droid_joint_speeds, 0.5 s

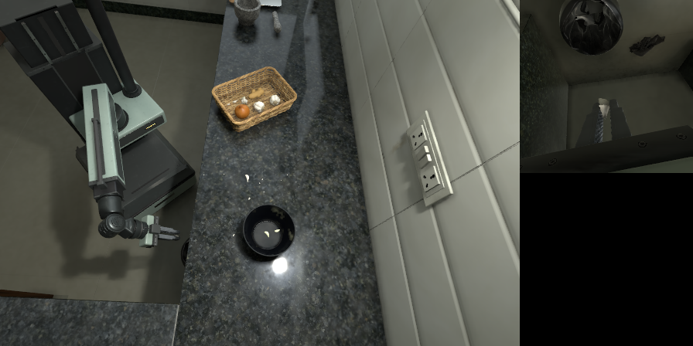R joints 24 25 43 -81 -81, 654 -82 590, 42 56 -72, -80 60 0, 13. Torso joints 274. Camera 1015 -103 1716, -28 38 -88, 68 73 10

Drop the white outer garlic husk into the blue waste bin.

[-0.01, 0.001, -0.02, 0.00, 0.01, 0.89, -0.100]
